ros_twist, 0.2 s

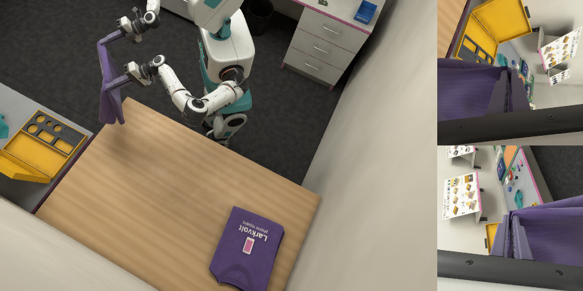R 589 -124 1202, 92 0 -40, -40 0 -92, 6. L 588 126 1202, 91 0 -41, 41 0 91, 6. Base. Camera 415 1017 2456, -17 -38 -91, -97 24 8

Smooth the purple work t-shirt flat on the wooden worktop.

right_twist: {linear: {x: 0.001, y: 0.004, z: 0.001}, angular: {x: 0.00, y: 0.00, z: 0.00}}
right_gripper: {position: 0.007}
left_twist: {linear: {x: -0.001, y: 0.004, z: -0.001}, angular: {x: 0.00, y: 0.00, z: 0.00}}
left_gripper: {position: 0.006}
cmd_vel: {linear: {x: -0.029, y: -0.001}, angular: {z: -0.22}}
